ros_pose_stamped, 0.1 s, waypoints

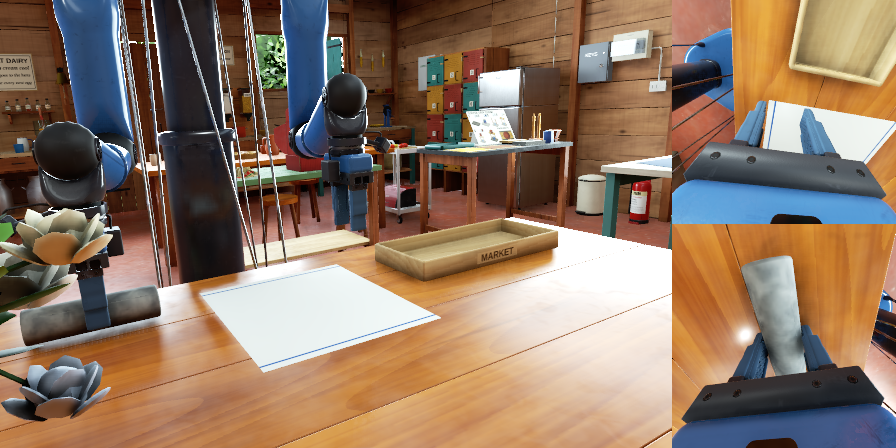R 371 -279 28, 0 1 -100, -100 0 0, 48. L 337 154 88, 0 0 -100, 100 0 0, 49. Base. Camera 1090 -279 284, -86 46 -22, 48 88 -5
right_pose: {position: {x: 0.3708, y: -0.2785, z: 0.0278}, orientation: {x: -0.707, y: 0.707, z: 0.001, w: 0.002}}
right_gripper: {position: 0.0476}
left_pose: {position: {x: 0.3365, y: 0.1542, z: 0.0879}, orientation: {x: -0.706, y: -0.708, z: 0.001, w: 0.000}}
left_gripper: {position: 0.0490}
base: {forward: 0.0000, left: 0.0000, turn_left: 0.000}

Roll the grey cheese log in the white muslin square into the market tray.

right_pose: {position: {x: 0.3734, y: -0.2719, z: 0.0380}, orientation: {x: -0.706, y: 0.708, z: 0.002, w: 0.002}}
right_gripper: {position: 0.0378}
left_pose: {position: {x: 0.3354, y: 0.1546, z: 0.0881}, orientation: {x: -0.705, y: -0.709, z: 0.001, w: 0.000}}
base: {forward: 0.0001, left: 0.0002, turn_left: 0.000}
